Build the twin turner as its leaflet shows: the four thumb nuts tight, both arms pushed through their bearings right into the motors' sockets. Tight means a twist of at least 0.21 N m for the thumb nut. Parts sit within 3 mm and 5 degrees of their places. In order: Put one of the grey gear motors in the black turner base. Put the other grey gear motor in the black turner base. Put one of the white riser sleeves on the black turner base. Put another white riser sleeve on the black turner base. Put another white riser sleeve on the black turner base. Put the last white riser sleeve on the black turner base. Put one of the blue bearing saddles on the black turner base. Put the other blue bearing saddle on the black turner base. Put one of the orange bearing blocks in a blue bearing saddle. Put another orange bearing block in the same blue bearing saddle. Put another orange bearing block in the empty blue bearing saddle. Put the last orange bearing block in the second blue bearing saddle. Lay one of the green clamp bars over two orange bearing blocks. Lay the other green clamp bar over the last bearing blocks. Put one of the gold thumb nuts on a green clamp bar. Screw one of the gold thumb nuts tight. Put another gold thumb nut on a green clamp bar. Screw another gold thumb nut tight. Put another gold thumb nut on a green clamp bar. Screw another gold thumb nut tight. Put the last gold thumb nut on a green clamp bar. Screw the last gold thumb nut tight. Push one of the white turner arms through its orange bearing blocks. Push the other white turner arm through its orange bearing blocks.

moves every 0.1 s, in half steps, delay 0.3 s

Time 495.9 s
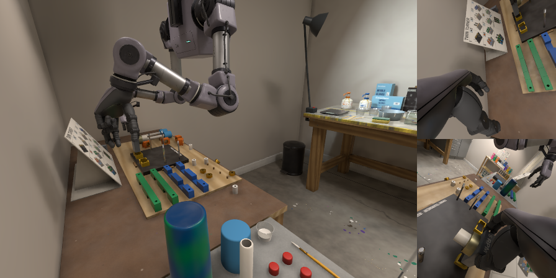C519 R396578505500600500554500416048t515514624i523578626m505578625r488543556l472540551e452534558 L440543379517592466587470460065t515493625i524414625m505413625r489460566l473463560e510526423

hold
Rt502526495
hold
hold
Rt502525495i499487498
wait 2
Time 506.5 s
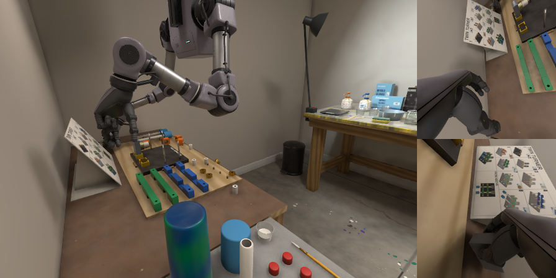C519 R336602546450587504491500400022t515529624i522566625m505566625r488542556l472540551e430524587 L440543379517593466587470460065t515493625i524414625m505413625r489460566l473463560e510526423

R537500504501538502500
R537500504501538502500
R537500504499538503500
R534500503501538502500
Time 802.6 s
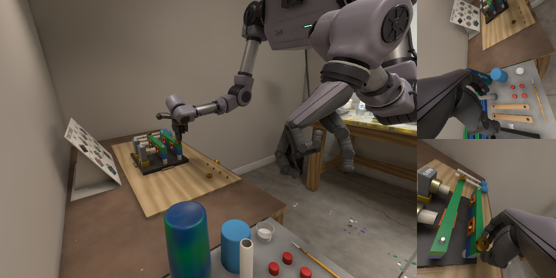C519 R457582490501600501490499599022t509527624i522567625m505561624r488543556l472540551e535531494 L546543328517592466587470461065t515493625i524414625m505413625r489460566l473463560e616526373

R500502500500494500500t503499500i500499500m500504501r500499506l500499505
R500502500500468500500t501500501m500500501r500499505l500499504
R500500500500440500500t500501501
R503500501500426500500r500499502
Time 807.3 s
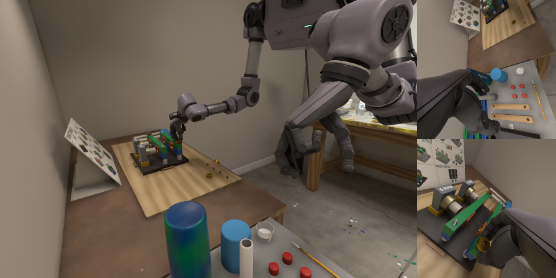C519 R456582490501600501436500577030t515524624i522569626m505570625r489540566l473538559e547534503 L546543328517593466587470461065t515493625i524414625m505413625r489460566l473463560e616526373

R502502499500502500500t502520493i499489496m500494496r500501498l500500498
Rt503531488i499484494m500488494r500500497
R500500500500504500500t504533487i498481494m500486494r500500497l500500497
R500500500500522500500i498481493r500500497
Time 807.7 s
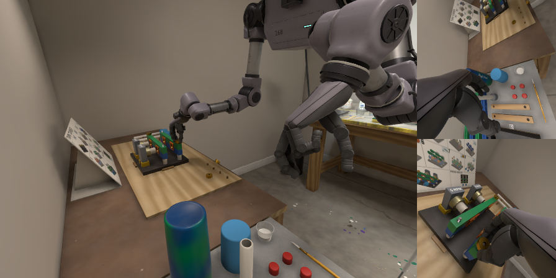C519 R456582490500600500427500569023t515526625i522565626m505563626r489540566l473538559e549534505 L546543328517592466587470461065t515493625i524414625m505413625r489460566l473463560e616526373

R500500500500540500500r500500497l500500498
R500500500500550500500r500500497l500500498
R500500500500552500500r500501497l500500498
R500500500502552499500t510532487i499483494r500501497l500501498
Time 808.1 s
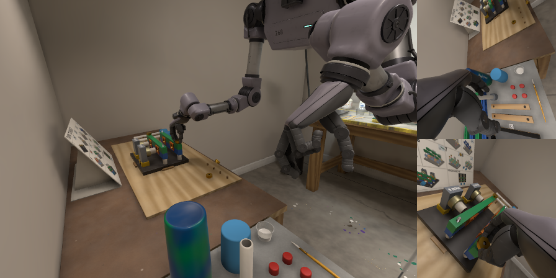C519 R456582490500600500430500571019t514529624i522565626m505562625r489540563l473538556e548534504 L546543328517592466587470461065t515493625i524414625m505413625r489460566l473463560e616526373

R503500501502550499500
R502500499500546500500t514532487m500486493r500501498l500501498
R500498500500540500500
R496498498500524500500t515531487i498481493m500490495r500501499l500501498
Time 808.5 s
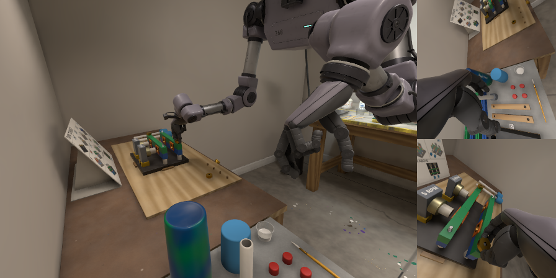C519 R456582490500600500463500593019t508529624i522563625m505563625r488541558l473538554e541533497 L546543328517592466587470461065t515493625i524414625m505413625r489460566l473463560e616526373

Ri498480493m500494498r500501499
hold
hold
Rt508516496i499489497m500497499
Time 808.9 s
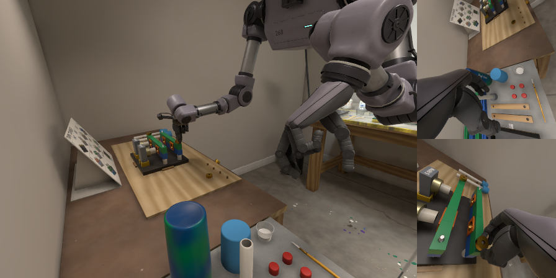C519 R457582490501600501489499599015t510531623i522565625m505558623r488542556l472539552e536531494 L547543328517592466587470461065t515493625i524414625m505413625r489460566l473463560e616526373

Rt500499500i500499500m500500499
Ri500501500
Rt501500500m500501500
Rt502500500i500501500
Rt502500500m500501500
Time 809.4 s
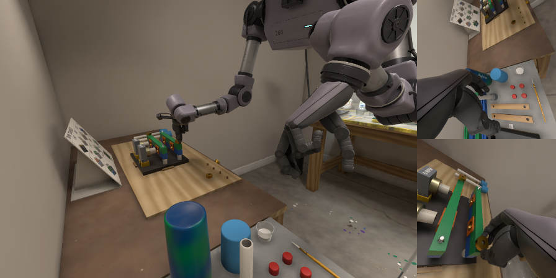C519 R457582490501600501490499599018t509530623i522566626m505559623r488543555l472540551e535531494 L546543328517592466587470461065t515493625i524414625m505413625r489460566l473463560e616526373

Rt502496500i500504500m500505500r500499501l500500501
Rt505493500i501507499m500510501r500498505l500499504
Rt506493500i500505499m500511501r500499505l501498505
Rt504497501i500501500r500499505l500498505
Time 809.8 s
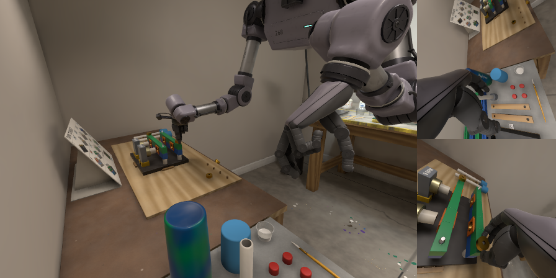C519 R457582490501600501490499599022t509527624i522567626m505562623r488543556l472540551e535531494 L546543328517592466587470461065t515493625i524414625m505413625r489460566l473463560e616526373

R500500500500482500500i500499500m500502501r500499505l500499504
R498500501500452500500m500499501r500499505l500500503
R501502502500430500500t500501500l500500502
R503500501500424500500
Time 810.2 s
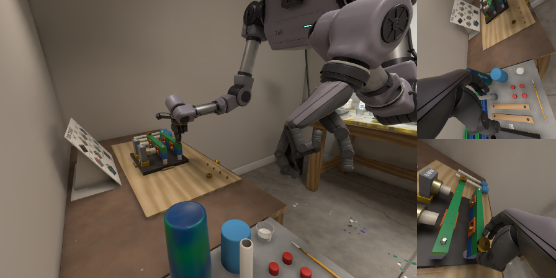C519 R456582490500600501490499599037t514521624i523573625m505573624r488541561l473538556e535531494 L546543328517592466587470461065t515493625i524414625m505413625r489460566l473463560e616526373

R500500500500430500500t500504500i500497500m500497500r500500501l500500501
R500500500498444501500t500507500i499493500m500494500
R500500500498466501500t500510500i499490500m500491500
R502498499500484500500t500510500i499490500m500490500
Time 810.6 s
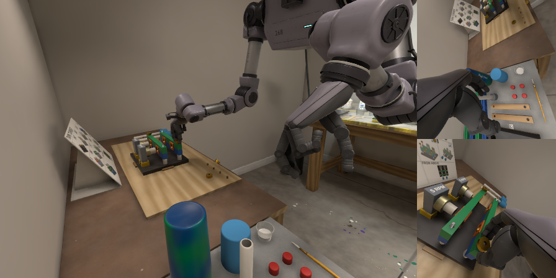C519 R456582490501600501444500583034t515522624i523572625m505572625r489540566l473537559e544533500 L546543328517592466587470461065t515493625i524414625m505413625r489460566l473463560e616526373

R500500500t501507498i500498499m500498499r500500499l500500499
Rt502519493i499492496m500494496r500500497l500500498
R500502500498502501500t502522492i499490496m500493495l500500497
Rt502520493r500500497
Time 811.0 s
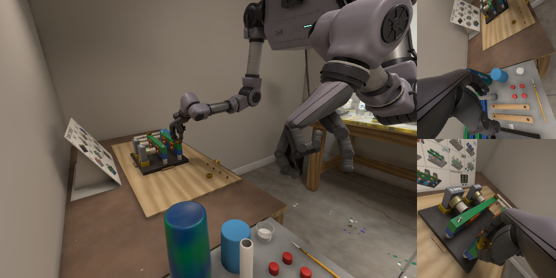C519 R456582490501600501427500569022t515527625i522566627m505564626r489540566l473537560e549534505 L546543328517592466587470461065t515493625i524414625m505413625r489460566l473463560e616526373

R498498501500512500500t502522493i499487497m500491497r500500497l500500498
R498498501500532500500t503525491i499485496m500489496l500500498
R498498501500546500500t503524492i499486496m500490497r500500497l500500498
R500498500500550500500t505522492i499488496m500491496l500500498
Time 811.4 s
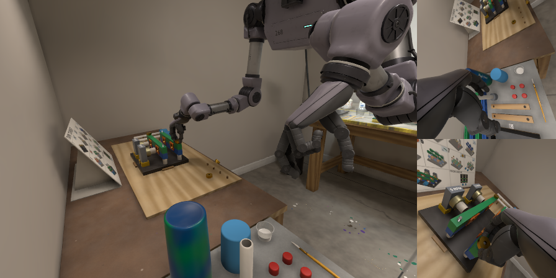C519 R456582490500600500428500569020t515529624i522566625m505564624r489540563l473537557e549534505 L546543328517592466587470461065t515493625i524414625m505413625r489460566l473463560e616526373

R500500500502552499500t507526491i499487496m500489496r500501497l500501498
R500500500502552499500t509529489i499485495m500487495l500501498
R500498500500550500500t511532487i499484494m500486494r500501498l500501498
R500498500500544500500r500501498
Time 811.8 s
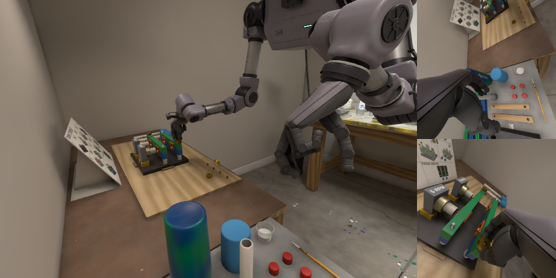C519 R456582490500600500454500589020t510529624i522565625m505564625r489540559l473538554e544533500 L546543328517592466587470461065t515493625i524414625m505413625r489460566l473463560e616526373

R498498501500532500500t514531487i499483494l500501499
R492496498500516500500i498482494m500494497r500501499l500501499
hold
hold
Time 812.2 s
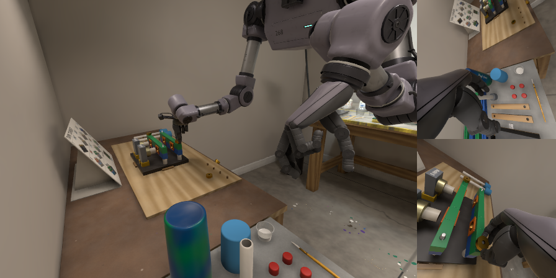C519 R457582490501600501486500599015t510531623i522565625m505559623r488542556l473539552e537532495 L547543328517592466587470461065t515493625i524414625m505413625r489460566l473463560e616526373

Rt514529488i498481493l500501500
Rt507515496i499490497m500497499
Rt499500500i500499500m500499500l500499500
Rt500499500i500501500m500501500l500499500
hold
Rt502501500i500501500m500501500
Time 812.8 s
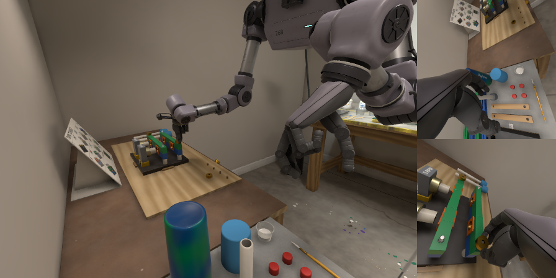C519 R457582490501600501490499599016t509531623i522566625m505559623r488543556l472540551e535531494 L547543328517592466587470461065t515493625i524414625m505413625r489460566l473463560e616526373

Rt502500500i500501500m500501500
Rt503496500i500505500m500505500
Rt506493500i501506500m500509500r500498505l500499504
Rt507493500m500510501r500499505
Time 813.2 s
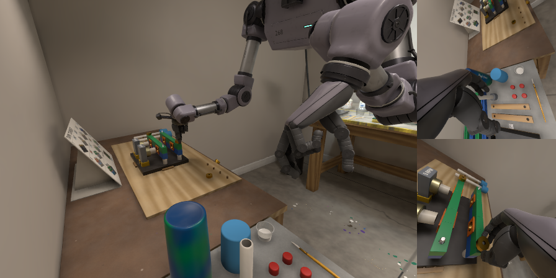C519 R457582490501600501490499599020t508529623i522567626m505561624r488543556l472539551e535531494 L546543328517592466587470461065t515493625i524414625m505413625r489460566l473463560e616526373

Rt504497501i500501500r500500506l500499505
R500502500500482500500i500499500m500502501r500499505l500499505
R500502500500452500500i500498500r500499505
R503502501500432500500t500501500m500499500r500499503
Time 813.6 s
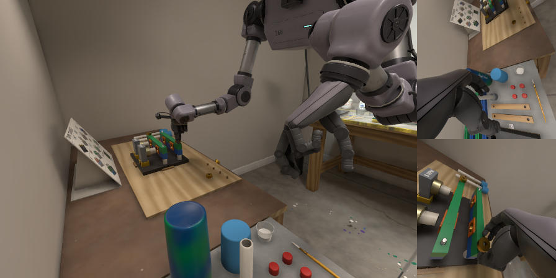C519 R456582490500600501490499599036t514521624i523573626m505571625r488541560l473538555e534531494 L546543328517592466587470461065t515493625i524414625m505413625r489460566l473463560e616526373

R503500501500424500500m500499500
R500498500500430500500t500504500i500496500m500497500
R500500500498446501500t500507500i499493500m500494500
R500500500498466501500t500510500i499490500m500491500
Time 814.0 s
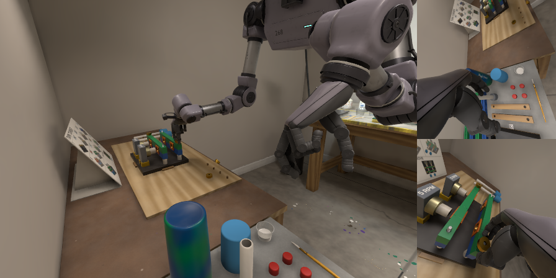C519 R456582490501600501456500590035t515522624i523571626m505572625r489540566l473537559e541533497 L546543328517592466587470461065t515493625i524414625m505413625r489460566l473463560e616526373

R501500502500484500500t500510500i499494500m500490500
Rt500505498i500496498m500499499
Rt502517494i499490496m500496497r500500498l500500498
R500502500498502501500t502523491i499487495m500493495r500500497
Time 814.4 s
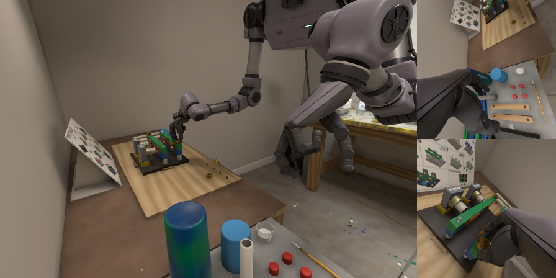C519 R456582490500600501429500570024t515527625i522566626m505566625r489540566l473537559e549534505 L546543328517593466587470461065t515493625i524414625m505413625r489460566l473463560e616526373

Rm500493497l500500497
R500498500500512500500t502522493i499486496m500492497r500500497
R498498501500532500500r500500497l500500498
R498498501500546500500l500500498
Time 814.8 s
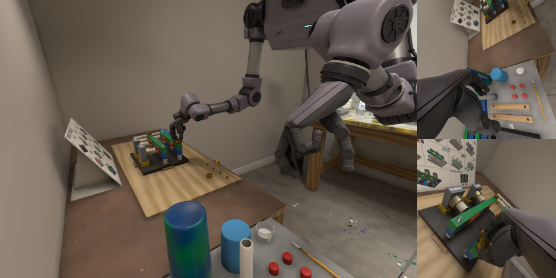C519 R456582490500600500428500569020t515529624i522566625m505564624r489540563l473537557e549534505 L546543328517592466587470461065t515493625i524414625m505413625r489460566l473463560e616526373

R500498500500552500500r500501497l500500498
R500500500502552499500t507526491i499486496m500491497l500501498
R501500502502552499500t509529489i499484495m500489496r500501497l500501498
R501498502502548499500t511532487i499483494m500487495l500501498
